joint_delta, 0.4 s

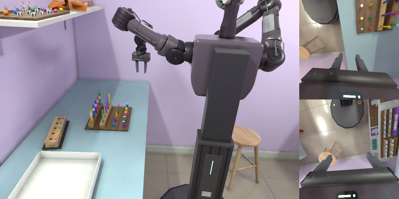R joints 144 1 -132 118 -32 33 -157, 375 -3 243, 0 0 -100, 0 100 0, 110. L joints 20 121 -25 122 -66 22 112, 351 450 268, 10 -2 -99, 7 100 -1, 41. Torso joints 771. Base. Camera -1087 207 730, 90 11 -42, 14 -99 5

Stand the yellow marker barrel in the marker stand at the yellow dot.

R500500499499500500499500 L653586211473632504305495 B500500500
